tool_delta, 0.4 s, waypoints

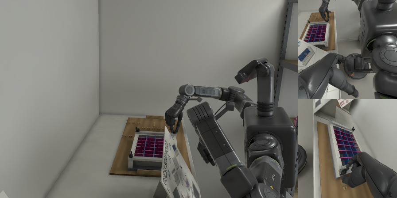R 159 566 1537, 0 100 0, -69 0 -72, 16, tips 15 26 124, 15 70 125, 6 44 75, -10 40 67, -22 39 60. L 276 459 939, 55 82 -20, 10 -30 -95, 96, tips 15 12 123, 21 -106 124, 4 -106 125, -13 -107 122, -28 -104 102. Base. Camera 659, 1 25 97, 100 -4 0

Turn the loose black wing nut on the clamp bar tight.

R499504501500500489484t502525492i504474491m500500497r500500497l500500497 L500500500 B500500500
